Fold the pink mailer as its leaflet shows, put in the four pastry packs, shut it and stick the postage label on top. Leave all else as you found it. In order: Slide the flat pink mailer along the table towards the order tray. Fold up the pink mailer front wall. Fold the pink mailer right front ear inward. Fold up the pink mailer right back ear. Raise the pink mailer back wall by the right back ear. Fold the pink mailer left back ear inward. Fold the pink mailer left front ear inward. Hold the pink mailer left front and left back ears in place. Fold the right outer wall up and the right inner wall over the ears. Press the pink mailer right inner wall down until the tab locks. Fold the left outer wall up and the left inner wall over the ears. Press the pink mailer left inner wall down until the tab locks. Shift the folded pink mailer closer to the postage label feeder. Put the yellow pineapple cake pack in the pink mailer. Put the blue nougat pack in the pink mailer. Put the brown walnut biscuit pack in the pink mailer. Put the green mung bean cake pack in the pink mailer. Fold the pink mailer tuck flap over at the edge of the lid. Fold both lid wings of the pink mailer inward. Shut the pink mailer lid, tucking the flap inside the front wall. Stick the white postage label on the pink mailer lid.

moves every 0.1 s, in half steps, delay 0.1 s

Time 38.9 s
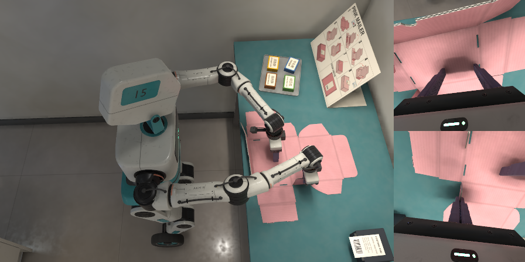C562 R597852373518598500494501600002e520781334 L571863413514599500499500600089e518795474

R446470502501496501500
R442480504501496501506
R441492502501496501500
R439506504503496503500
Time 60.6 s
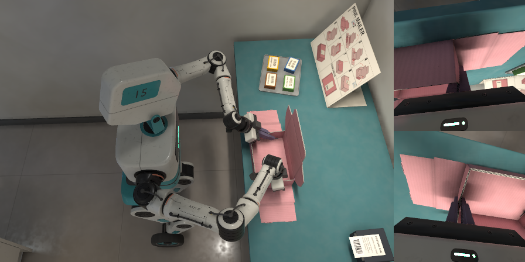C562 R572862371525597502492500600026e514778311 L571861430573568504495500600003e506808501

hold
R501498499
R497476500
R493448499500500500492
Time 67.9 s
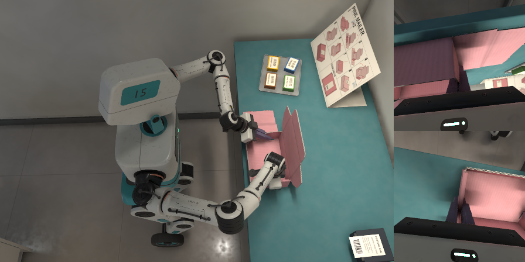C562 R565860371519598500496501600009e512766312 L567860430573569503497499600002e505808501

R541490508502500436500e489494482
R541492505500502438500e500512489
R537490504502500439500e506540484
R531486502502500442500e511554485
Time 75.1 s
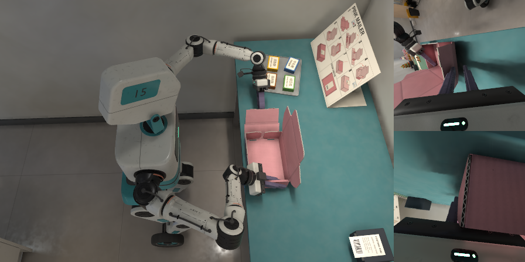C562 R577858371585553501498501600009e513784305 L558848450506566425496575566025e483806524

L502484453494510500540
L502486453497504500540
L502486450501500501521
L504490446506500500505
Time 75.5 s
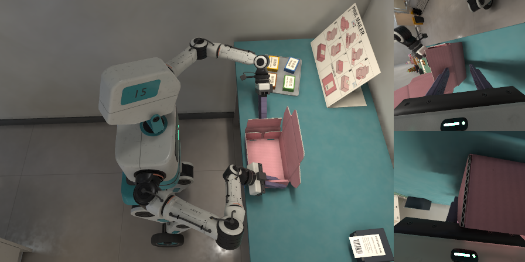C562 R577858371585553501498501600009e513784305 L558845440502565424498576565073e488807520

L505496445511500500500
L508502445518500501492
L509506443523500502500
L509512446528500502487
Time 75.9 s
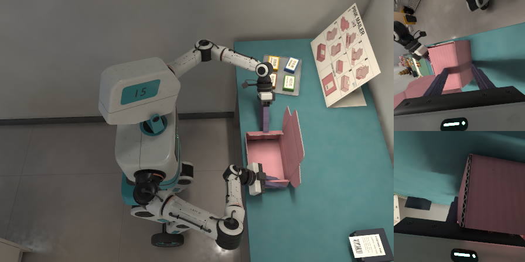C562 R577858371585553501498501600009e513784305 L559845429502574433498567574065e496804514

L507518466535500500500e545462457
L504518487541500500495
L503518500544500503500
L503516500544500503495
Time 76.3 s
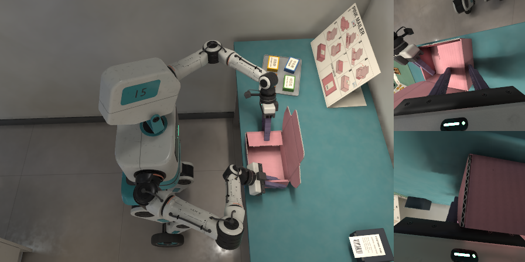C562 R577858371585553501498501600009e513784305 L560847424501590457498543590055e505796504

L501518501544500500500
L503518500544500500496
L501518501545500501500
L501522499540500501495
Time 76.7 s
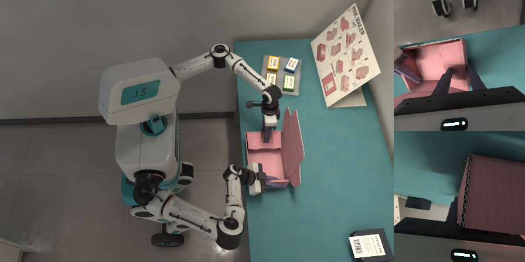C562 R577858371585553501498501600009e513784305 L560850425500599489498511599047e513789490

L501536501524500500500
L501552499
L501560501e500520503
L500556506e499522510
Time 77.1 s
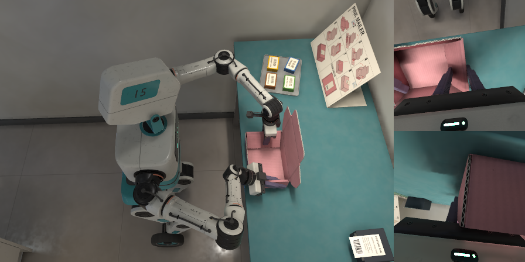C562 R577858371585553501498501600009e513784305 L560857425500600501498499600042e515790485

L502536515499500501500e496518516
L501514525500500500467e492506520
L502502521500500500500
L502500510
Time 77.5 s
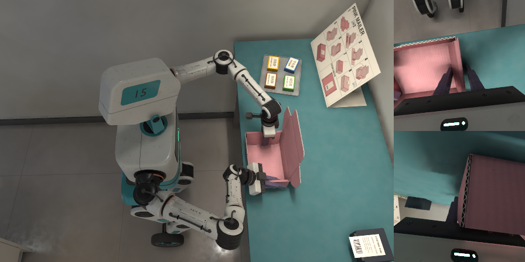C562 R577858371585553501498501600009e513784305 L560862428500600499498501600039e514792488

hold
hold
L503504494501500501497
hold
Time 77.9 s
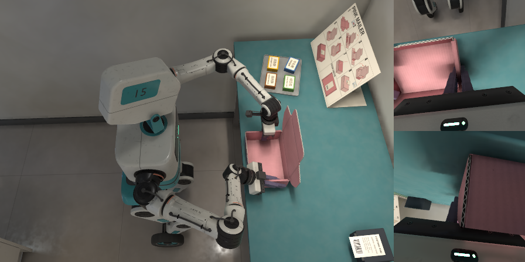C562 R576858371585553501498501600009e513784306 L560861430500600500498500600010e514792489

hold
L503504494500500500513
L504502493501500493500
L508500491501500482500
L521496492499500463500
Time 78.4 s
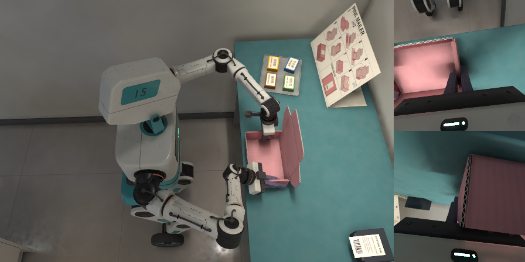C562 R576858371585553501498501600009e513784306 L560861430506600501498499600009e513791490

L534492493501500446500
L540490498502498439500
L540490498500500438500
L540492498499500439500
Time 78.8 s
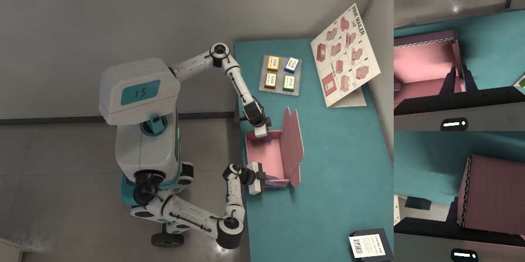C562 R576858371585553501498501600009e513784306 L569859429552585501498500600023e510791498

Re504514504 L538490500501500441500e493518513
L533486500502500442500e496520507
L524482498501500446500
L515488498500500462500
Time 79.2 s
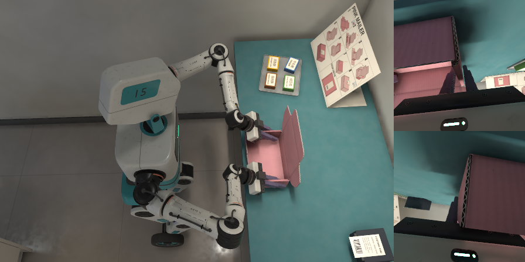C562 R576858371585553501498501600009e513784306 L574856429579561502497500600023e508796499

L510492498500500476500
L506496500500500489500
hold
hold
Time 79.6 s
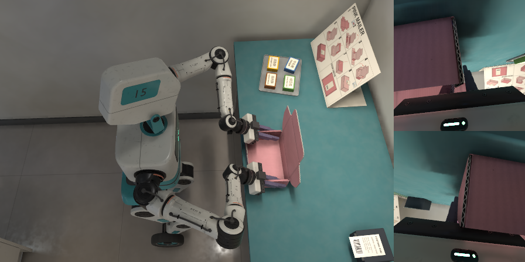C562 R576858371585553501498501600009e513784306 L575855429586552502498500600023e508799499

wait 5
L504508504500500500490
L505512507500502500477
L503512506
hold
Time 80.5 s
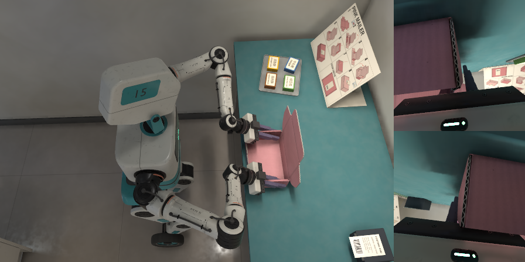C562 R576858371585553501498501600009e513784306 L575856430586552501498500600019e508800500

hold
L503504500500500500500
L503512500
L501522499
L501532499
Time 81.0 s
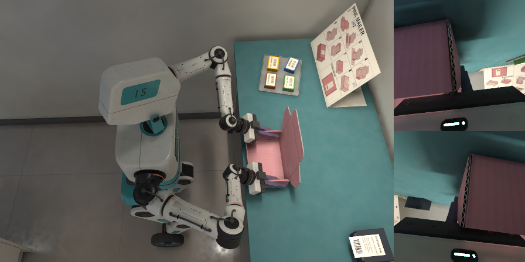C562 R576858371585553501498501600009e513784306 L575856430586552502498500600009e508800500

L503540500500500500508e502516491
L503542500
hold
hold
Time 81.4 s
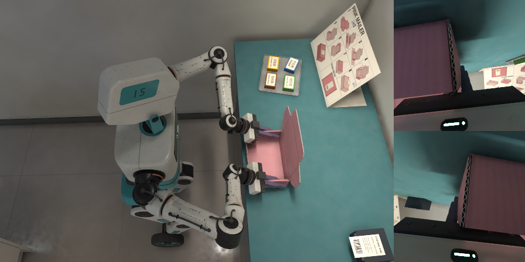C562 R576858371585553501498501600009e513784306 L575856430586552502498500600009e508799500

hold
hold
hold
L504530498
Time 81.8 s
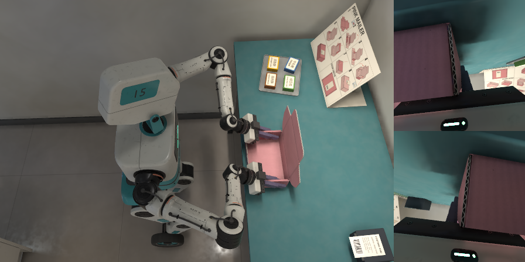C562 R576858371585553501498501600009e513784306 L575858430584554502498500600010e508800500

hold
hold
R501496499 L503500500
R503472500 L503474503
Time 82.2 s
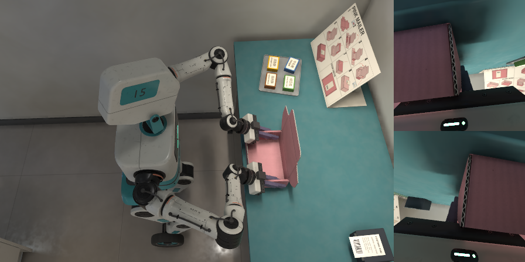C562 R576858371585553501498501600009e513784306 L575858430584554502498500600009e508800500

R506460508 L506460508
R502468513 L502466513e493480513
R502486510 L502482510e496486507
Le500494500
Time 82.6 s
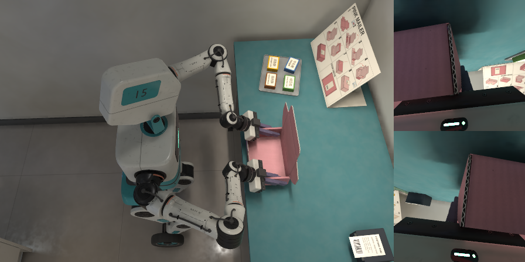C562 R577851373586551501498502600009e513782306 L576852432585552501498500600009e506796502

hold
hold
hold
hold
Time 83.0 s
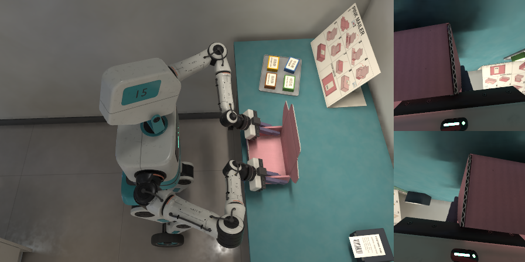C562 R577851373586551501498502600009e513782306 L576852432585552502498500600009e507796502

hold
R499504501
hold
L500498500500500497500
L499498499
hold
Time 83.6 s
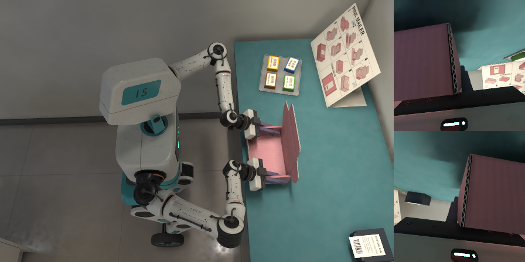C562 R577851373586551501498501600009e513782306 L576852432585552502498500600009e506796502

B504500500
B516500500
B532500500
R506506500497500503500 B545500500
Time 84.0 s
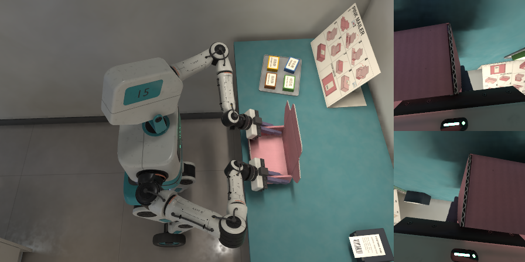C562 R583851373586551501498501600009e520782306 L582851432586552502498500600009e513796503

B552500500
R500502500 B551500500
B544500500
B531500500
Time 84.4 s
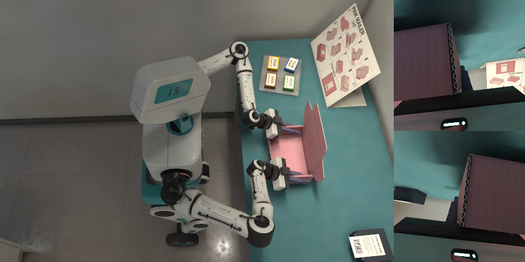C562 R605852374586551501498501600009e541782307 L604852433585552502498500600009e535796503

B514500500
hold
hold
hold
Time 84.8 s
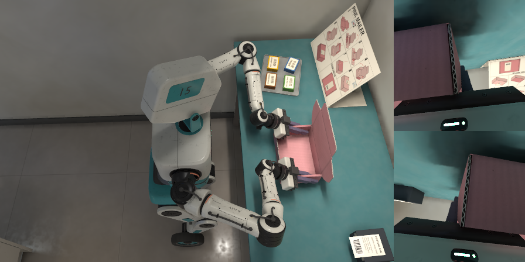C562 R608851374586551501498501600009e545782307 L607851433586552502498500600009e538796503

hold
hold
hold
R500510500500500500500 L500510500
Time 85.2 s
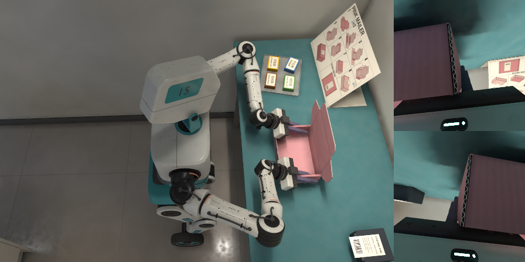C562 R608851374586551501498501600009e545782307 L607852433586552502498500600009e538796503

R500522500 L500520500
R500526500499500501500 L500526500
R500524500496500502521 L499524499500500500521
R500516500 L499514499
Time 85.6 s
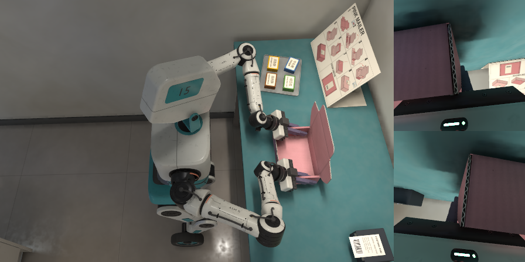C562 R609856374586551501498502600009e546785308 L607856433586552502498500600009e538799503

hold
hold
hold
hold
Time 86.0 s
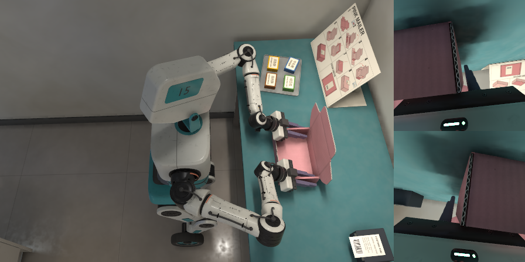C562 R609857374586552501498502600030e546786308 L607857432586551502498500600030e538800502

hold
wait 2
R493480499500500506500 L493478502500500508500
R484456496501500517503e485450484 L483452503499500518527e499452510
R474426493500502527500e474422476 L472424510500500530500e489428517
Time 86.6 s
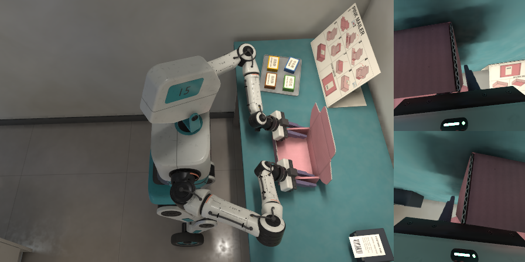C562 R607854374583555501498503600030e544781306 L606854433583555502498500600030e538795504

R464416489503500535506e460420466 L461414519501500537540e480422525
R459434476513494539500e442446436 L444434543501502531540e458442548
R456464462524490539509e427480411 L435462570501506523540
R457484452530488538500 L436484590501506517525
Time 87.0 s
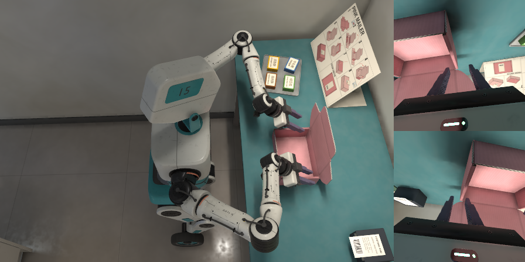C562 R600840369566575506495496600039e533769293 L596839440569572501499500600070e529783514

R456494448531488537500 L440494600502506515500
R455498445533488536500 L450502607503506517500
R457498446531488534500 L463504613502506518500
R466498460525490529500 L479506617504506520500
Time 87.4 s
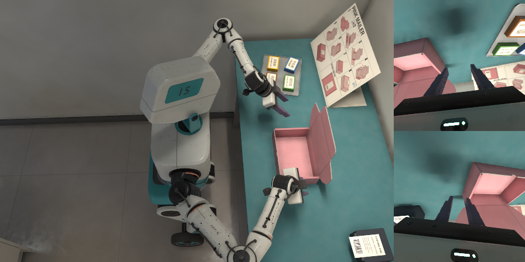C562 R590838358543585530491471595039e515776275 L584837461560580498505499600070e506785531

R476500475516494521500 L489510618504506520500
R490502488 L496512619504506520500
R496500496502498504500 L499512619504508520500
L499512619504508520500
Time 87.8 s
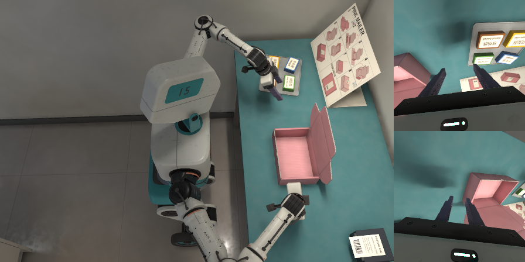C562 R586838353531586541491460591039e511779273 L581839487547588497510499600095e490788536

R500502500 L499512619502506518500
L498512618502506518500
L498512618504508520500e500494497
L500512617505508518500
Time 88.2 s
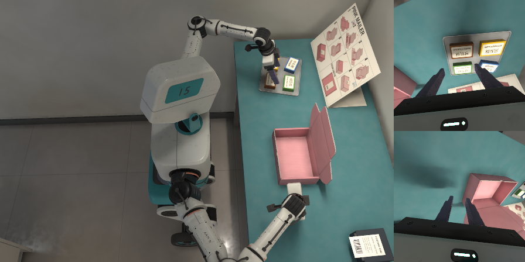C562 R586838353530586541491460591039e512779273 L581842512534594495516500599095e487789537

L502510613505506518500
L498510596505506515500
L500508571503504511500
L499504537
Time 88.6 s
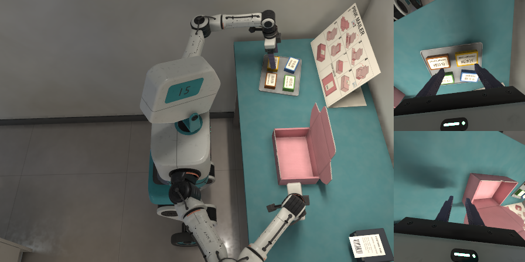C562 R586838353530586541491460591039e512778273 L580844535522597495521501598095e492788536

L500500511
L500500503503500500500
hold
hold
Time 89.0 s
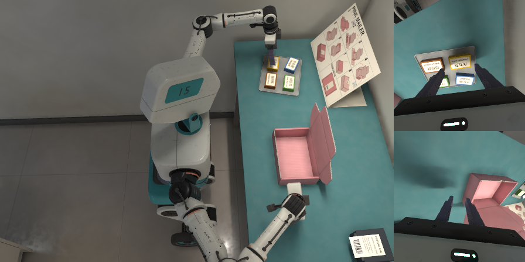C562 R586838353530586541491460591039e512778273 L580844538520598495521500598095e492788536

hold
hold
R499498499
hold
hold
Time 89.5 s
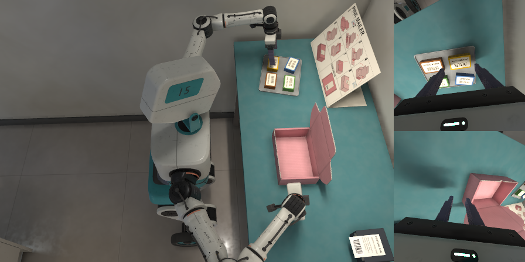C562 R586838353530586541491460591039e511778273 L580844538520598496521500598095e492788536

hold
L501520501
L503542503
L506556503
L506556503
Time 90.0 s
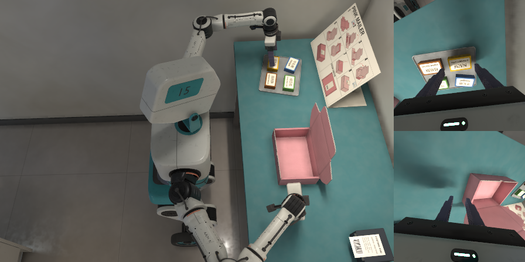C562 R586838353530586541491460591039e511778273 L581850538520598496521500598095e492789536

L504550501
L503540500
L503522500
hold
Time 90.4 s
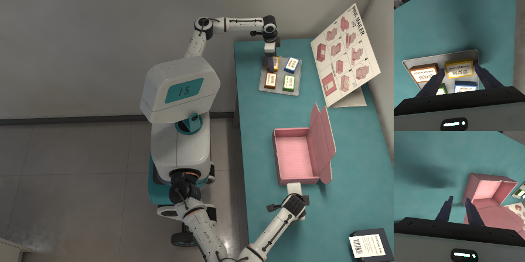C562 R586838353530586541491460591039e511778273 L581860538520598496521500598095e493791536

hold
L500500500500498500497
L500500500
hold
L500500500500500500497
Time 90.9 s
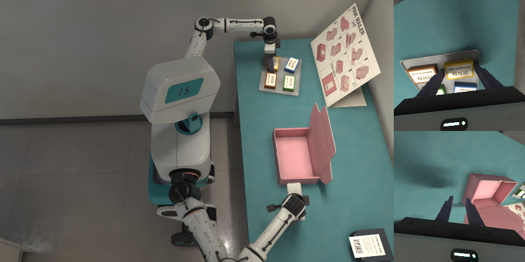C562 R586838353530586541491460591039e511778273 L582860538520598496520500598092e493791536

hold
L500500500500500500497
hold
L500500500500500500497
